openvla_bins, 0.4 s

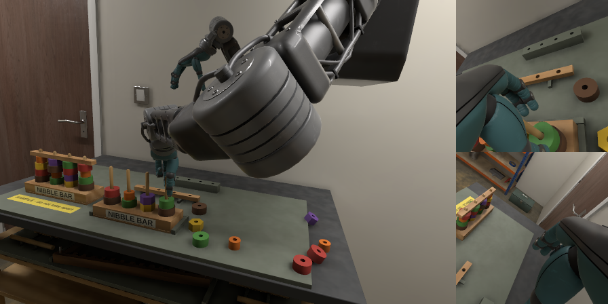R -142 -234 925, -7 97 23, -96 -13 24, 96, tips 15 -12 123, 21 106 124, 4 106 125, -13 107 122. L -162 97 716, -6 97 24, 22 25 -94, 48, tips 15 -16 124, 24 -79 125, 6 -79 125, -10 -40 66. Base. Camera 400, 7 -97 -23

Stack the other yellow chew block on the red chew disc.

128 128 128 128 128 128 255 128 128 128 128 128 128 128 128 128 128 128 128 162 131 124 122 178 142 125 128 130 128 128 127 128 128 128 128 128 128 129 128 128 128
